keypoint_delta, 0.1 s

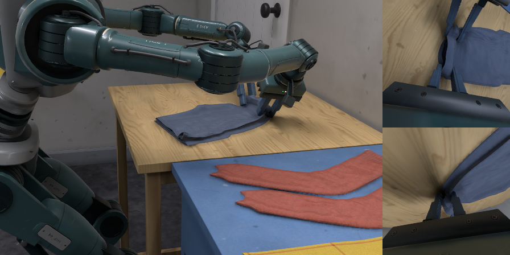R 208 394 1234, -27 83 49, -96 -16 -25, 24. L 168 394 1321, 13 82 -55, -88 -16 -44, 23. Base. Camera 1212, 1 34 94, 100 -2 0

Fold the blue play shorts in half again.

R499504501492501496500501498 L499503498501502502493502498 B500500500
